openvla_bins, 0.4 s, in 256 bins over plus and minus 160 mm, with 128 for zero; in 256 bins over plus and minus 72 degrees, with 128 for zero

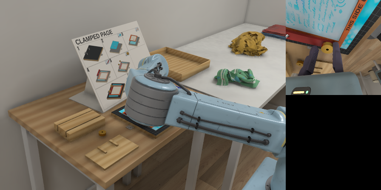R 24 85 1016, -5 88 47, 98 13 -13, 36. Camera 1383, 5 -89 -46

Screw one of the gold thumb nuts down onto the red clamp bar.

131 128 128 128 126 127 128
